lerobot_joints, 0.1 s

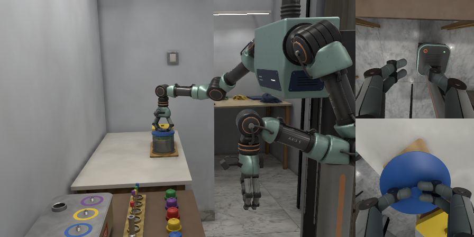R joints 33 42 51 34 -89 5, 512 -610 927, 3 -3 -100, 87 -50 4, 10, tips 0 -14 128, 12 13 129, -12 14 130. L joints -26 10 138 10 -111 98, 261 256 912, 0 0 -100, 0 -100 0, 31, tips 0 24 146, 12 -23 147, -12 -23 147. Torso joints 810. Base. Camera 492 1085 1323, -4 -98 -19, -100 4 -3
{"right_j1.pos": 33.0, "right_j2.pos": 42.2, "right_j3.pos": 51.0, "right_j4.pos": 33.6, "right_j5.pos": -89.4, "right_j6.pos": 4.7, "right_grip.pos": 8, "right_thumb_x.pos": 0.0, "right_thumb_y.pos": -13.9, "right_thumb_z.pos": 128.3, "right_index_x.pos": 11.5, "right_index_y.pos": 12.8, "right_index_z.pos": 129.4, "right_middle_x.pos": -11.5, "right_middle_y.pos": 13.9, "right_middle_z.pos": 129.7, "left_j1.pos": -26.4, "left_j2.pos": 10.3, "left_j3.pos": 137.6, "left_j4.pos": 9.9, "left_j5.pos": -110.5, "left_j6.pos": 98.1, "left_grip.pos": 24, "left_thumb_x.pos": 0.0, "left_thumb_y.pos": 24.5, "left_thumb_z.pos": 145.7, "left_index_x.pos": 11.5, "left_index_y.pos": -23.2, "left_index_z.pos": 146.6, "left_middle_x.pos": -11.5, "left_middle_y.pos": -23.2, "left_middle_z.pos": 146.6, "t1.pos": 810.3, "forward.pos": 0.0, "left.pos": 0.0, "turn_left.pos": 0.0}

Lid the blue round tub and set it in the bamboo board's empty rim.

{"right_j1.pos": 32.7, "right_j2.pos": 42.4, "right_j3.pos": 51.7, "right_j4.pos": 33.8, "right_j5.pos": -89.9, "right_j6.pos": 5.0, "right_grip.pos": 0, "right_thumb_x.pos": 0.0, "right_thumb_y.pos": 0.7, "right_thumb_z.pos": 119.5, "right_index_x.pos": 11.5, "right_index_y.pos": -0.5, "right_index_z.pos": 121.3, "right_middle_x.pos": -11.5, "right_middle_y.pos": -0.5, "right_middle_z.pos": 121.7, "left_j1.pos": -26.4, "left_j2.pos": 10.4, "left_j3.pos": 137.6, "left_j4.pos": 10.0, "left_j5.pos": -110.5, "left_j6.pos": 98.2, "left_grip.pos": 24, "left_thumb_x.pos": 0.0, "left_thumb_y.pos": 25.2, "left_thumb_z.pos": 146.2, "left_index_x.pos": 11.5, "left_index_y.pos": -23.2, "left_index_z.pos": 147.0, "left_middle_x.pos": -11.5, "left_middle_y.pos": -23.2, "left_middle_z.pos": 147.0, "t1.pos": 810.2, "forward.pos": 0.1, "left.pos": -0.1, "turn_left.pos": 0.0}
